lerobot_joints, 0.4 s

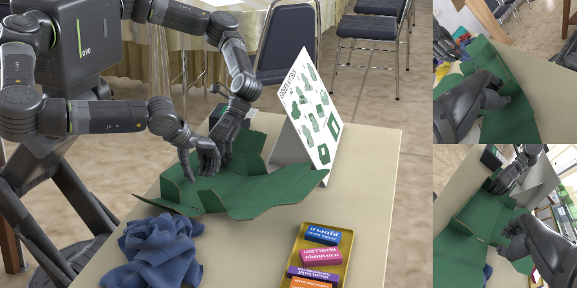R joints 73 51 -82 94 96 -50 -46, 498 -176 114, 16 -3 -99, 20 98 0, 25, tips 15 26 124, 21 66 125, 4 67 125, -12 67 122, -28 70 110. L joints 71 33 -93 83 110 -54 -62, 436 63 30, -4 0 -100, 17 99 0, 0, tips 15 -42 124, 21 -55 125, 2 -51 125, -13 -48 120, -27 -50 109. Torso joints 313. Base. Camera 1129 -1319 869, -40 79 -46, 89 45 0
{"right_j1.pos": 72.8, "right_j2.pos": 51.1, "right_j3.pos": -82.1, "right_j4.pos": 94.5, "right_j5.pos": 96.3, "right_j6.pos": -50.3, "right_j7.pos": -46.2, "right_grip.pos": 27, "right_thumb_x.pos": 15.3, "right_thumb_y.pos": 26.3, "right_thumb_z.pos": 124.3, "right_index_x.pos": 20.5, "right_index_y.pos": 66.5, "right_index_z.pos": 125.5, "right_middle_x.pos": 4.0, "right_middle_y.pos": 67.1, "right_middle_z.pos": 125.1, "right_ring_x.pos": -12.2, "right_ring_y.pos": 67.4, "right_ring_z.pos": 121.9, "right_little_x.pos": -27.7, "right_little_y.pos": 69.6, "right_little_z.pos": 109.5, "left_j1.pos": 71.2, "left_j2.pos": 32.6, "left_j3.pos": -93.3, "left_j4.pos": 82.7, "left_j5.pos": 109.6, "left_j6.pos": -53.6, "left_j7.pos": -62.3, "left_grip.pos": 0, "left_thumb_x.pos": 15.1, "left_thumb_y.pos": -41.9, "left_thumb_z.pos": 123.9, "left_index_x.pos": 21.3, "left_index_y.pos": -55.2, "left_index_z.pos": 125.4, "left_middle_x.pos": 2.5, "left_middle_y.pos": -51.2, "left_middle_z.pos": 125.1, "left_ring_x.pos": -12.6, "left_ring_y.pos": -48.5, "left_ring_z.pos": 120.5, "left_little_x.pos": -27.2, "left_little_y.pos": -49.9, "left_little_z.pos": 109.3, "t1.pos": 313.3, "forward.pos": 0.0, "left.pos": 0.0, "turn_left.pos": 0.0}

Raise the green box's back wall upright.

{"right_j1.pos": 72.8, "right_j2.pos": 51.3, "right_j3.pos": -82.0, "right_j4.pos": 94.0, "right_j5.pos": 96.8, "right_j6.pos": -50.3, "right_j7.pos": -47.2, "right_grip.pos": 26, "right_thumb_x.pos": 15.5, "right_thumb_y.pos": 26.3, "right_thumb_z.pos": 124.3, "right_index_x.pos": 20.5, "right_index_y.pos": 66.7, "right_index_z.pos": 125.5, "right_middle_x.pos": 4.0, "right_middle_y.pos": 66.9, "right_middle_z.pos": 124.6, "right_ring_x.pos": -12.1, "right_ring_y.pos": 67.6, "right_ring_z.pos": 122.0, "right_little_x.pos": -27.8, "right_little_y.pos": 69.3, "right_little_z.pos": 109.6, "left_j1.pos": 70.8, "left_j2.pos": 32.6, "left_j3.pos": -93.5, "left_j4.pos": 82.5, "left_j5.pos": 109.2, "left_j6.pos": -53.1, "left_j7.pos": -62.5, "left_grip.pos": 0, "left_thumb_x.pos": 15.7, "left_thumb_y.pos": -79.6, "left_thumb_z.pos": 102.0, "left_index_x.pos": 20.0, "left_index_y.pos": -37.9, "left_index_z.pos": 117.4, "left_middle_x.pos": 5.5, "left_middle_y.pos": -38.2, "left_middle_z.pos": 118.1, "left_ring_x.pos": -11.7, "left_ring_y.pos": -44.2, "left_ring_z.pos": 118.3, "left_little_x.pos": -27.1, "left_little_y.pos": -49.9, "left_little_z.pos": 109.4, "t1.pos": 313.3, "forward.pos": 0.2, "left.pos": 0.0, "turn_left.pos": 0.0}
